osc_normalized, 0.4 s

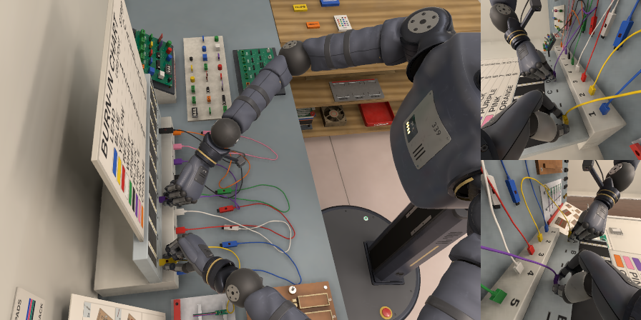R 668 22 127, 82 5 -57, -3 100 5, 1, tips 15 35 125, 16 58 127, 7 45 62, -10 43 56, -22 42 51. L 654 181 128, 82 7 -57, -15 98 -9, 1, tips 15 -35 126, 16 -57 127, 6 -45 62, -10 -43 56, -22 -42 51. Base. Camera 513 449 992, -3 -53 -85, -100 2 2

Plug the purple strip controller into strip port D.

[-0.015, 0.003, 0.004, 0.000, 0.000, 0.000, 1.00, -0.006, -0.039, 0.018, -0.008, 0.040, 0.021, 0.000, 0.000, 0.000, 0.000, 0.000, 0.000, 0.000, 0.000, 0.000, -0.013, -0.004, 0.004, 0.000, 0.000, 0.000, 1.00, -0.008, 0.046, 0.026, -0.007, -0.042, 0.027, 0.000, 0.000, 0.000, 0.000, 0.000, 0.000, 0.000, 0.000, 0.000, 0.000, 0.000, 0.000]
